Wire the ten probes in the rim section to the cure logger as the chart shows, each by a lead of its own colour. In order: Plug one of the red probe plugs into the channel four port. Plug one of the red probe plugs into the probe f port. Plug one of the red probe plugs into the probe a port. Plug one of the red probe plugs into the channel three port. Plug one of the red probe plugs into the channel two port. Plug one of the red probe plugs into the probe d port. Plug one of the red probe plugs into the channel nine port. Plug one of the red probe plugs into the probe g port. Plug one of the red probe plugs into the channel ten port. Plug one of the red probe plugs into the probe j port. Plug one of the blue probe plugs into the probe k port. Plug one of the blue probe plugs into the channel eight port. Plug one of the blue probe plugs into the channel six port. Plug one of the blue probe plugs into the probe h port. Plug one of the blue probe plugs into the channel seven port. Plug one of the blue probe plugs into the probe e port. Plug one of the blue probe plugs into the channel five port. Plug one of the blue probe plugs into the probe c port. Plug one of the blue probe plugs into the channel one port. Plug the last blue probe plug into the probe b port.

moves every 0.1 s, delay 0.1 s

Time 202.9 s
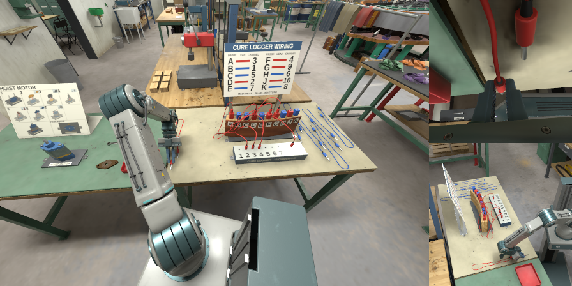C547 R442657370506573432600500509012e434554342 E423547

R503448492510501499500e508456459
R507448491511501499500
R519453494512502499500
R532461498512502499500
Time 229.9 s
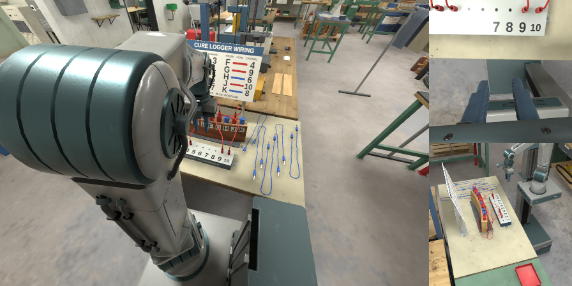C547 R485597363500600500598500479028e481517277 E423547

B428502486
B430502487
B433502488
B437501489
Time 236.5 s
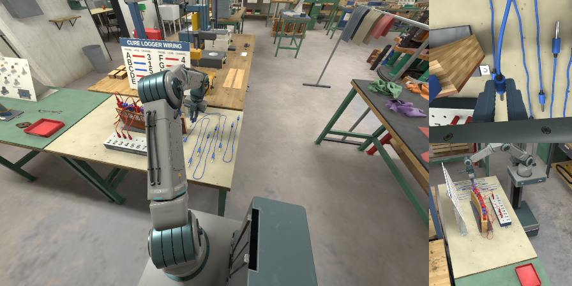C547 R467632425480598499595519476013e460546345 E423547

R503460496518498495500
R505461497518498495500
R506461498518497494500
R506461499517497494500
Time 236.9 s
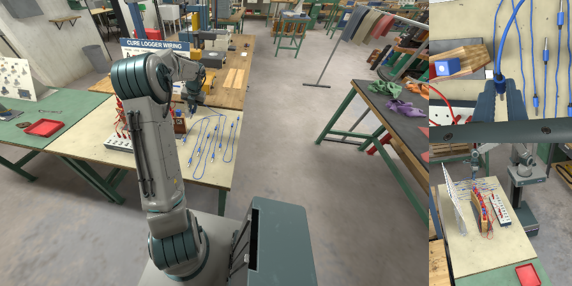C547 R469615424487596524597517484013e460532328 E423547

R502461498517498495500
R496463498518498495500
R483469499518498495500
R472477500518498495500
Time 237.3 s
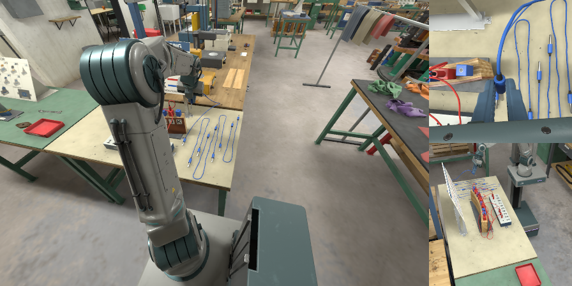C547 R466600423493587548599513492013e461524312 E423547

R465488501518498494500
R463497502518498494500
R464507507518498495500
R468516512518497495500
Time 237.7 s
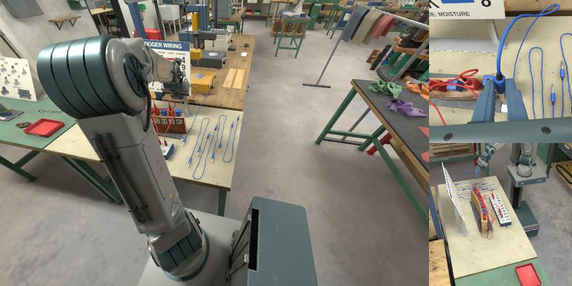C547 R452598425498572569600506497013e457522304 E423547

R478523516517497495500
R489525518515498496500
R498523517511499497500
R501518513506499499500
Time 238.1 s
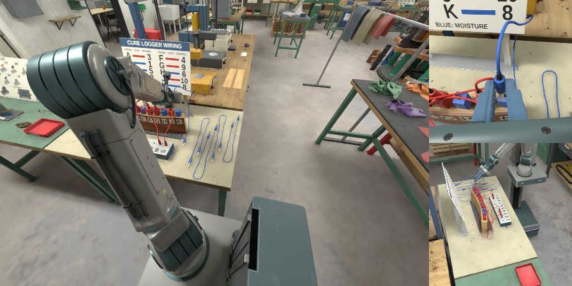C547 R446608432499557582600500501013e448526310 E423547

R501510507
R501503502501500500500
hold
hold
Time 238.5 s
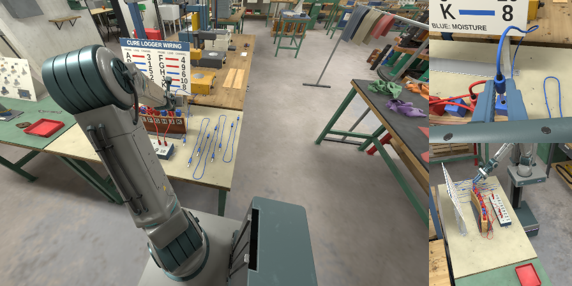C547 R446611434499554584600500501013e448527313 E423547

hold
hold
hold
R501504500503500500500
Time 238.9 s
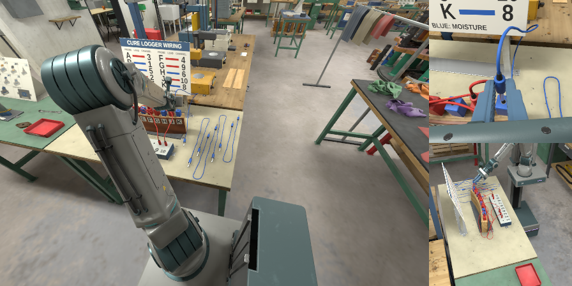C547 R446611434499555584600500501013e448527313 E423547

R501507500505500499500
R501508499504500499500
R500508499502500500500
R501509500
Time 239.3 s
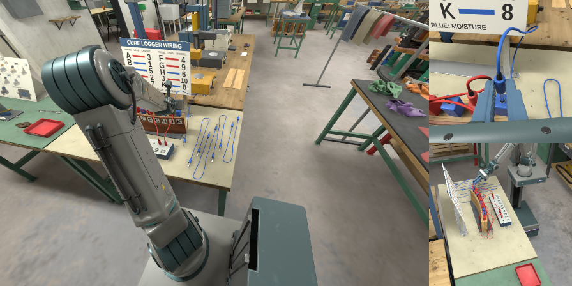C547 R446614434499550586600499501013e446529315 E423547

R500512500
R500516500
R500518500
R500521500
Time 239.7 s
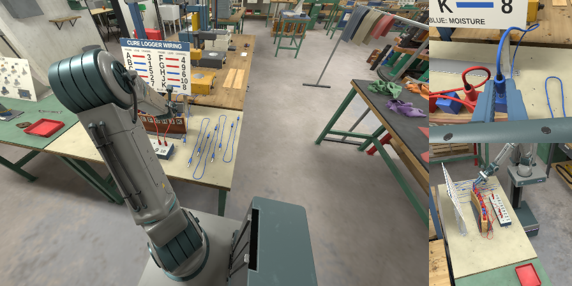C547 R446619434499549587600500501013e445531319 E423547

R501522499
R501519499
R501510499
R501506499
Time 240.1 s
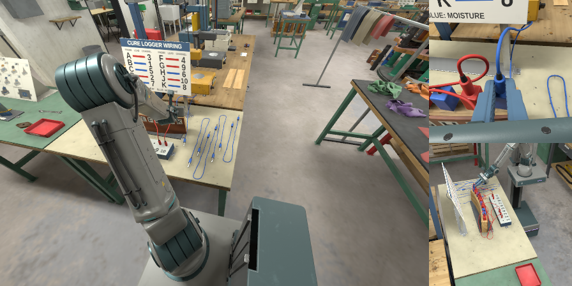C547 R446622434499547588600500502013e444532321 E423547

R501501499
R501500499
hold
hold
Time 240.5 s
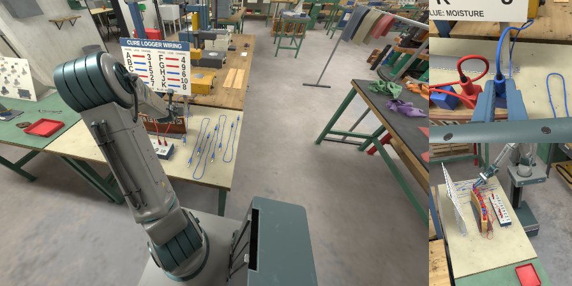C547 R446622434499550587600500501013e444531320 E423547

R501500499499500500510
hold
hold
hold
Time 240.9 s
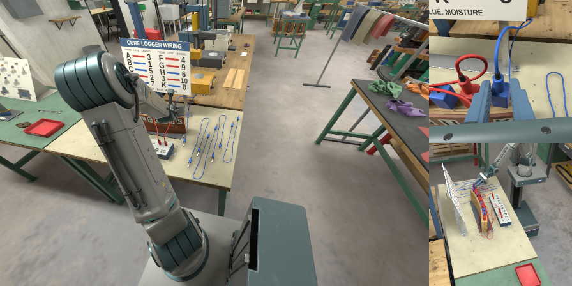C547 R446622433499550586600500501023e445531320 E423547

R499497495
R500493486
R500490476498500500500
R501489470493499501500
R501491469488499502500
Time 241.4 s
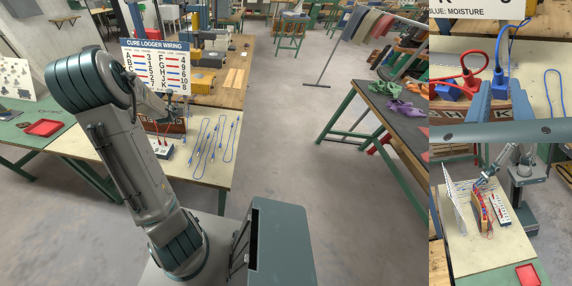C547 R446619426499552585600500502023e448526311 E423547

R502496470484499502500
R502505473482498502504
R503513477481498502500
R505520483481499502500
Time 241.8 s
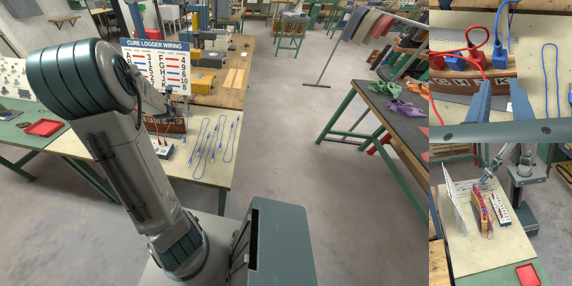C547 R447619414495570571600504504027e457522305 E423547

R504526489481499503500
R504529495481498503503
R505530499482498503500
R503530500482498503500
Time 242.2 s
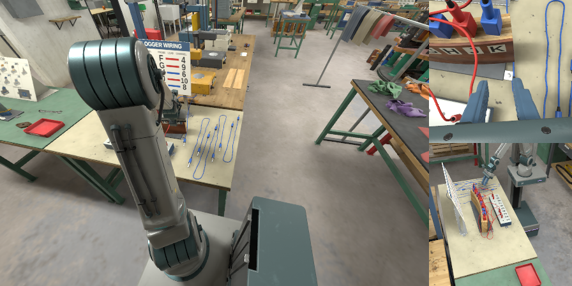C547 R449629410491586549600508504030e463525314 E423547

R503530500482498503500e501516533
R504529500482498503500e500519534
R504529501482498503500e502521535
R505528502482499502500e503523535
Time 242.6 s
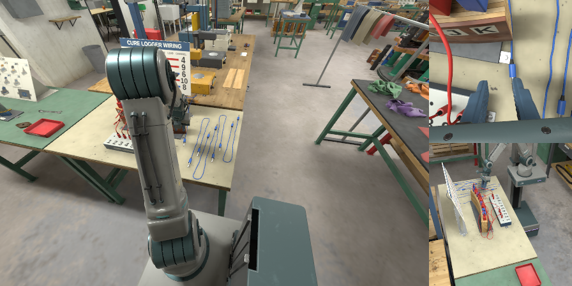C547 R451642410486596525599514504030e464532329 E423547

R505527502484499502500
R504523502487499502500
R504518504490499502500
R503512504494499501500
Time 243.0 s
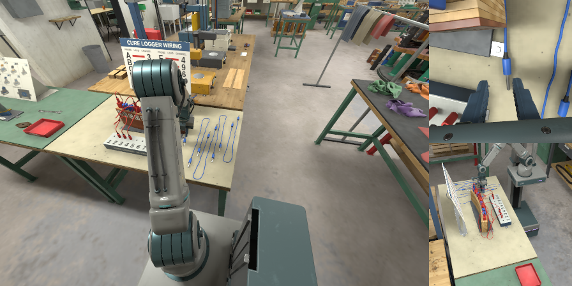C547 R453653411483598503599517502030e466542341 E423547

R502506502
R501501500
hold
hold
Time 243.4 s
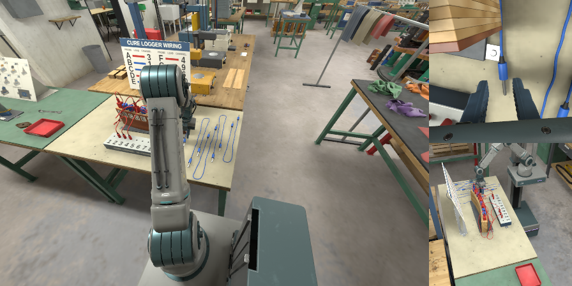C547 R453655412482598500598518502030e466544343 E423547

R499508501500500500490
R498515501
R498520501
R499519501
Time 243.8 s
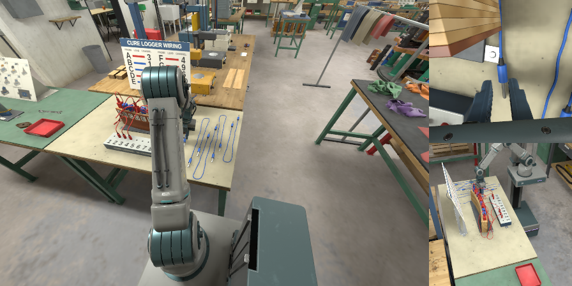C547 R453659412482598499598518502020e466546345 E423547

R500516500
R500512500
hold
hold
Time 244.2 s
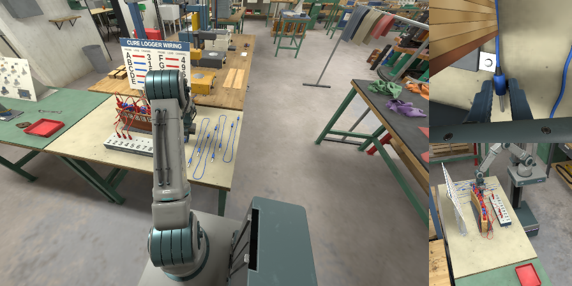C547 R453665412482598499598518502020e465549348 E423547

R500501500500500500481
hold
hold
hold
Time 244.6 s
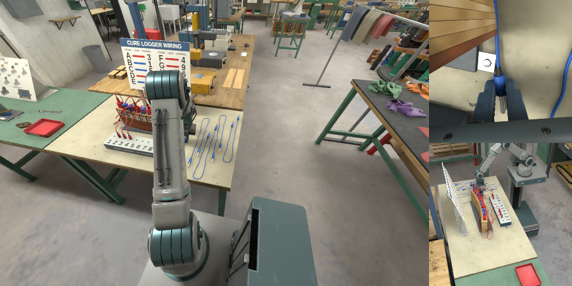C547 R453665412482598499598518502012e465549348 E423547

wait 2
R504495494
R508491487500501500500
R509490482500506500500
R508494480500510500500
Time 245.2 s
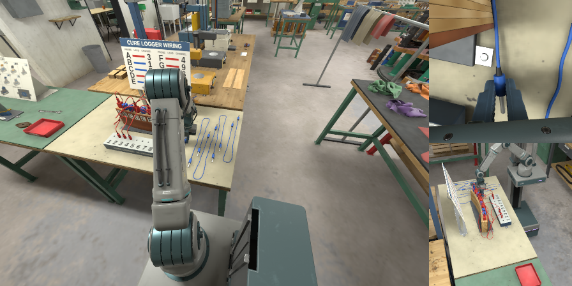C547 R455663409482598500598518501012e467545344 E423547

R507497478500513500500
R507499477500514499500
R505500477499514499500
R505501478499513500500
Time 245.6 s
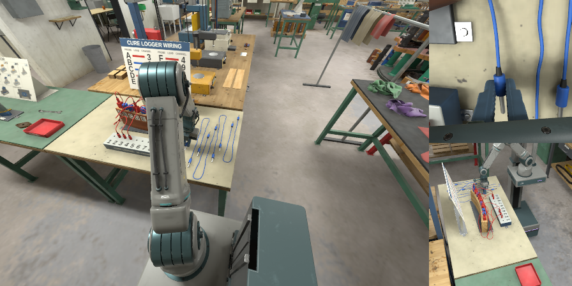C547 R458662400483598504597517482012e466539338 E423547

R505503479500512500500
R504504481500510500500
R500507485500506500500
R499508489500502500510
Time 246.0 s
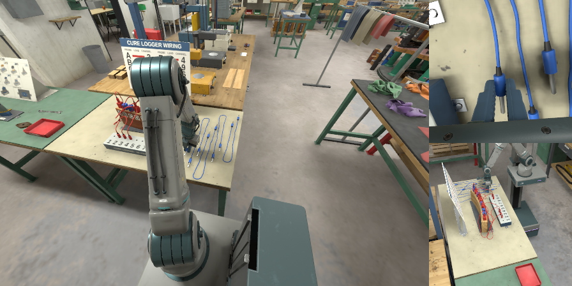C547 R459664391484598506593517466012e467536334 E423547

R500505494500501500507
R500500498
R500495500498500500500
R500491500495499501505
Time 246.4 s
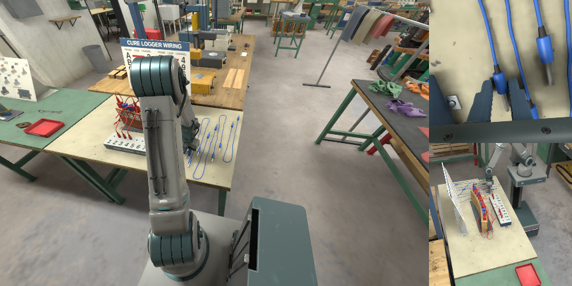C547 R459665389484598506592517465019e466536334 E423547

R499491500490498502500
R500494500485498502504
R500496500482498502500
R500496500482499502500
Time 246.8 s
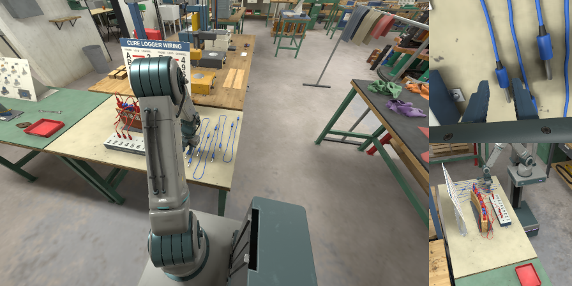C547 R459662389481598489593514465028e465540338 E423547

R500495500482499503500
R500495500481498503500
R500496500481498503500
R500496501482499502500
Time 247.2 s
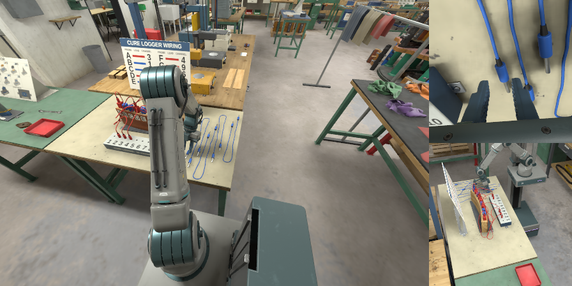C547 R459659389479590463593507464028e465548347 E423547

R500496501483499502500
R501496500484499502500
R500497500487499502500
R500498501491499502500
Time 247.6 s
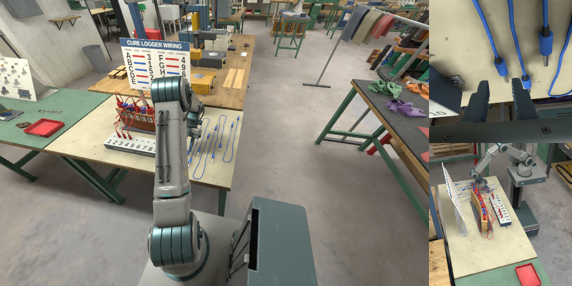C547 R459658389477578442593501464028e466558355 E423547

R500499501
hold
R500499499500500500500
hold
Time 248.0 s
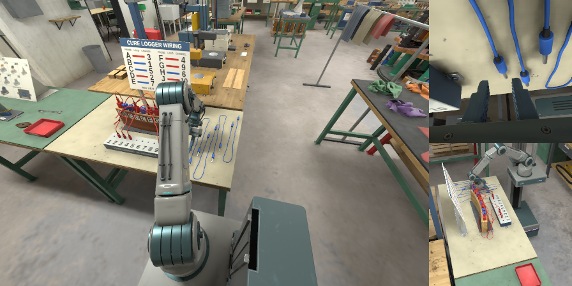C547 R459657390476575438594500465028e467560357 E423547

R500501500500499500494
R500503501500497500500
R501505501501495500500
R501506501501493499500
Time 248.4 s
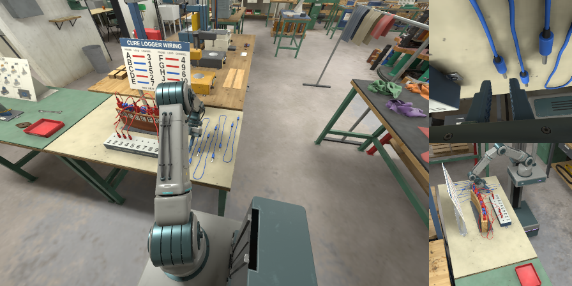C547 R459658390478574437595500468022e466561357 E423547

R501507501502492499500
R500508501502493499500
R501509500501494500500
R501509499
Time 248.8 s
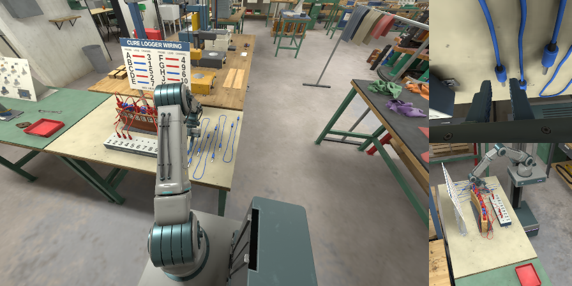C547 R460661390486576437597500478022e464563358 E423547

R500509499
R500506500
R500502500
hold
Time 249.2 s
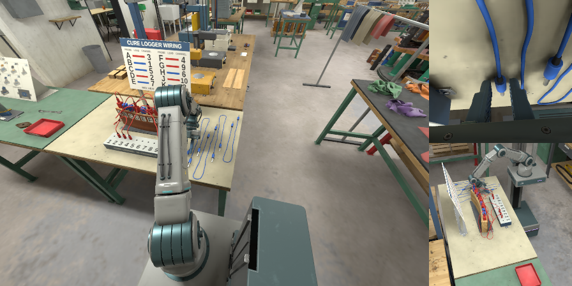C547 R460664390487576437598500479022e464565359 E423547

R500500500500500500478
R500500500
hold
hold
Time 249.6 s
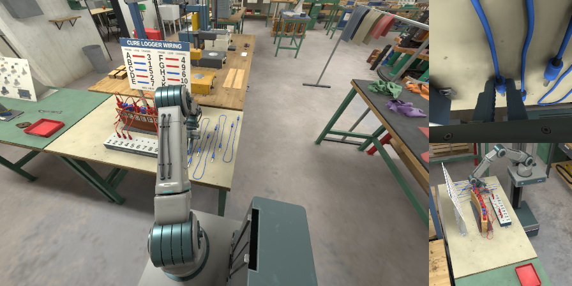C547 R460664390487576437598500479013e464565359 E423547

hold
hold
R500489498502500499500
R499478496504499499500
R499471494509499499500
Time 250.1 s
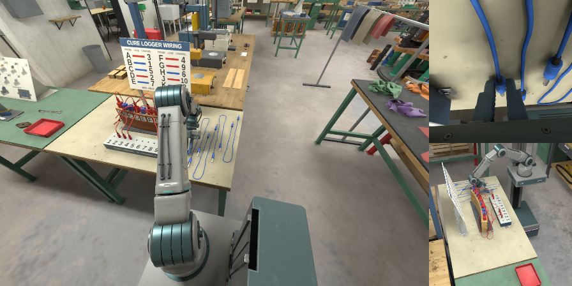C547 R460661389487577438598500479013e464560356 E423547

R499470494514498499500
R498469494518498499500
R497468494519497498500
R494469495519497498500
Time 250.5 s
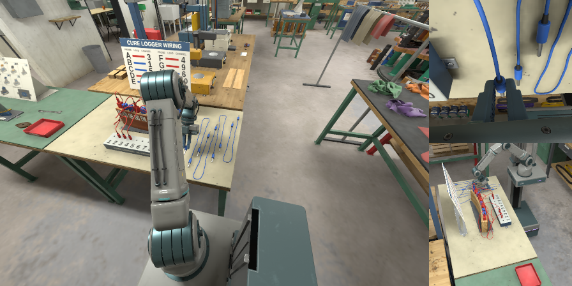C547 R459649387490589456598503482013e462542340 E423547

R490470496518498498500
R485473497518498498500
R481476498519498499500
R476481499519497499500
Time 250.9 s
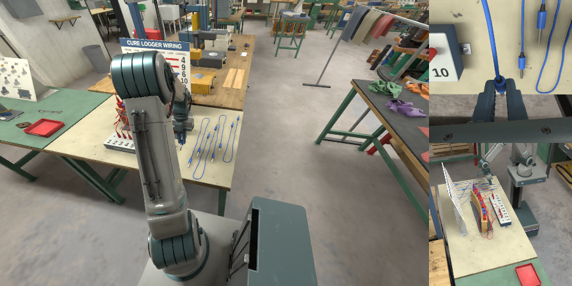C547 R454637386493598481599504487013e461529322 E423547

R472485500519497498500
R469490502519498498500
R468493503519498499500
R469495503519498499500
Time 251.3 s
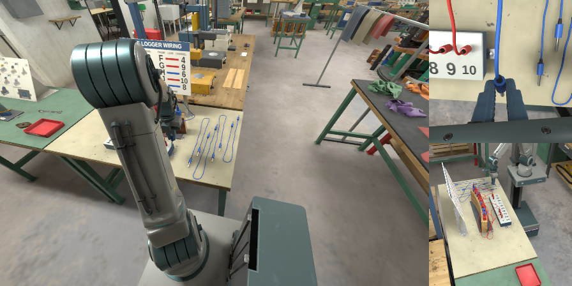C547 R442631386496600509600505492013e459523309 E423547

R469496504519497498500
R468497504519497498500
R468497504519498499500
R468499505519498499500
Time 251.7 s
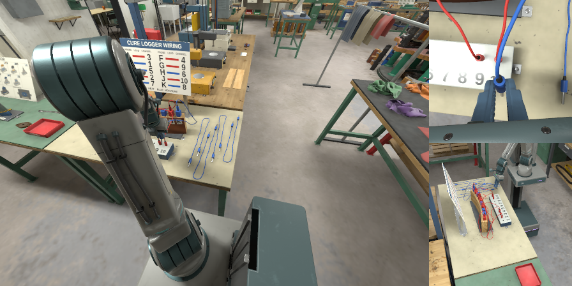C547 R429630388498593536600504497013e455521301 E423547

R469501506518497499500e477503491
R475505507515498499500e473505493
R483508508512499499500e466508492
R487509509511499499500
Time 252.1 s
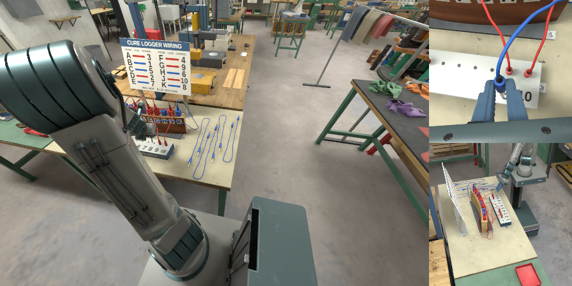C547 R418631390498582557600503501013e443524298 E423547

R489511509510499499500
R493512509510499499500
R496511510510499499500
R497509512511499499500
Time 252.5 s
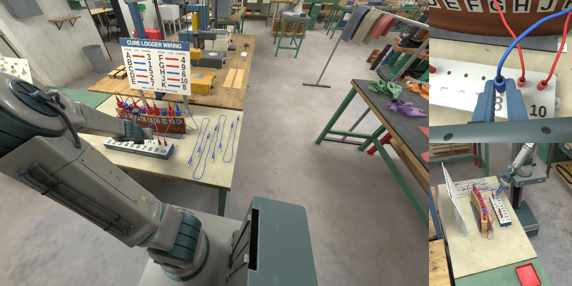C547 R414636394497573568600501503013e414537287 E423547

R500511514509499500500
R502513513507499500500
R503510508
hold
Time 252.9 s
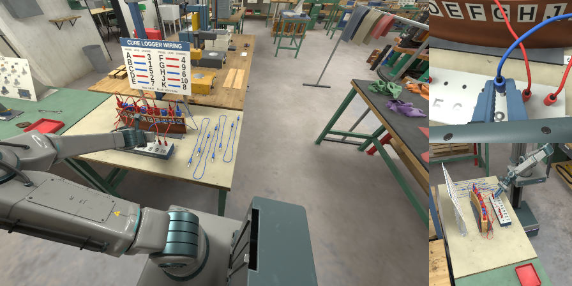C547 R413641399497565576600500504013e395555283 E423547

hold
R500500500
hold
hold
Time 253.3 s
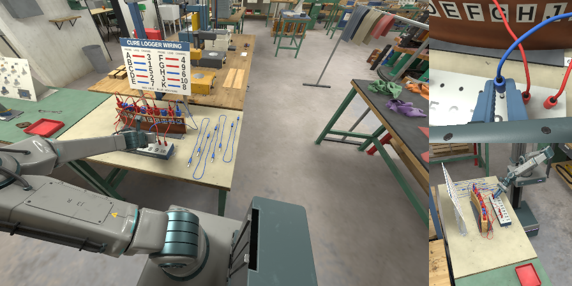C547 R413641399497565576600500504013e395555284 E423547

R500504501
R499507502499500500500
R499508502
R500508501
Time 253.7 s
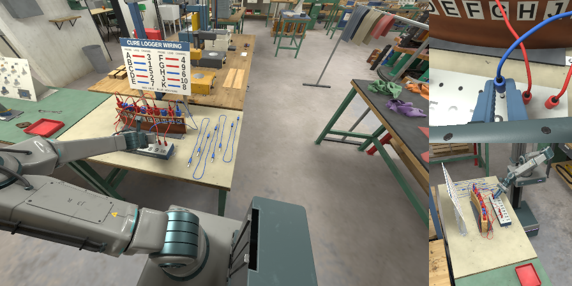C547 R413643400497566575600500504013e395557285 E423547

R500510500
R500512500
R500515500
R500518500
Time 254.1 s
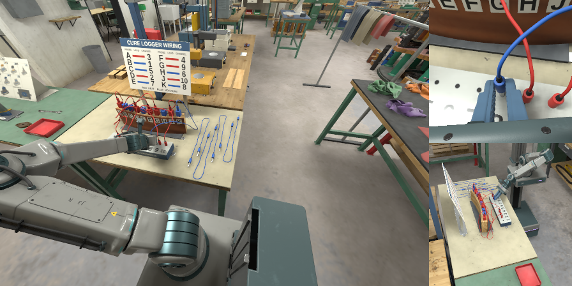C547 R413647400497565576600500504013e391562286 E423547

R500523500
R500522500
R500519501
hold
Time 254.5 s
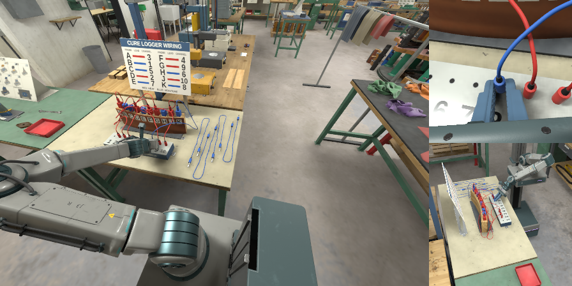C547 R413652400496564577600501505013e387569286 E423547

R500505500
R500500500
R500499500
hold
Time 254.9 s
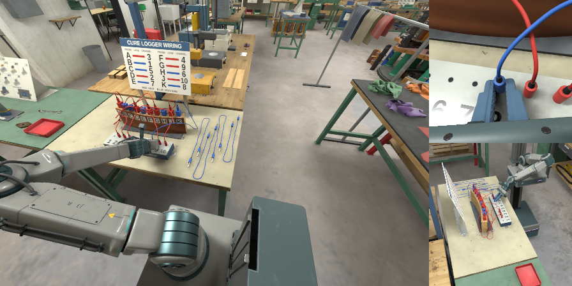C547 R413652400497565576600500504013e389566286 E423547

hold
R500499500500500500510
hold
hold
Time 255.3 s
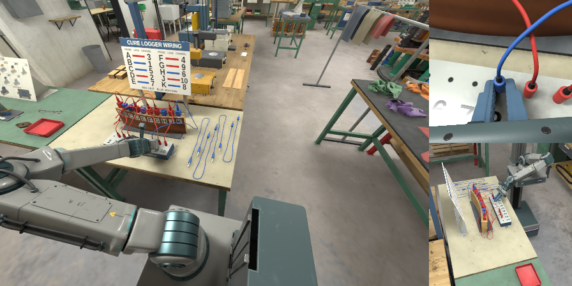C547 R413652400497565576600500504023e389566286 E423547

hold
R501497495
R501490486
R504484477497502499500e517470483
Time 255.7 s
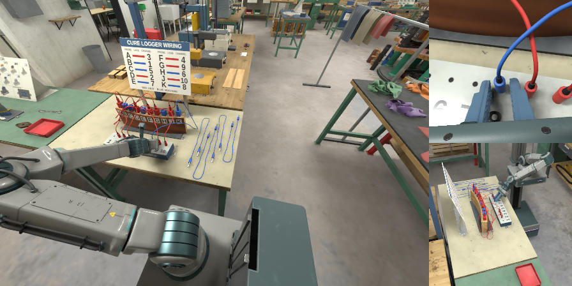C547 R413651399497566575600500504023e390564284 E423547

R508483473492506496500
R512486475489509494500
R514488480488510494500
R515489482487511495500e582441537
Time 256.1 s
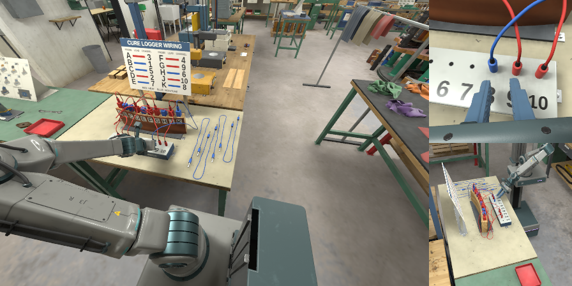C547 R417645388507574567600494496023e411539286 E423547

R519487483486511497500e579456536
R523489482484510498500e565471528
R525491483482509500500e552481521
R526494484481507502503
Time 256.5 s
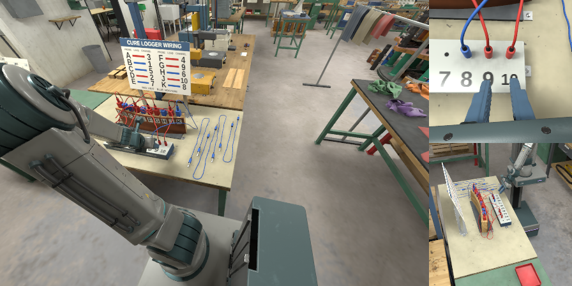C547 R426641381519585549598488483023e438525298 E423547

R528495485481506504500
R528495485481505505500
R527495486480504506500
R527495486480503506500
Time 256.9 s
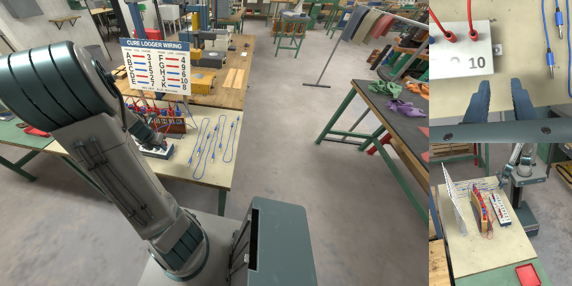C547 R437638374517596522597488478026e452522302 E423547

R527495487481503507500
R527496487481502507503
R527498488481502507500
R527500490481501506500
